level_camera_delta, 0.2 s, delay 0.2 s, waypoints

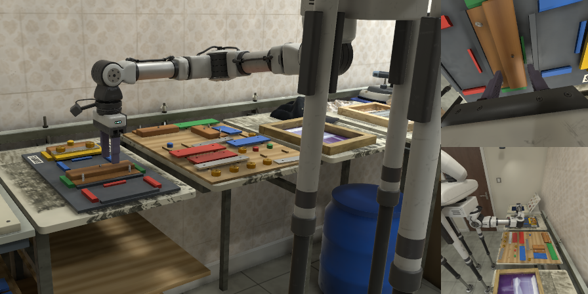R -288 419 1266, -1 100 0, -59 0 81, 53. Base. Camera 478, 1 29 96, 100 -3 0

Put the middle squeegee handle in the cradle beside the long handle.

R505475528500501500508 B500500500
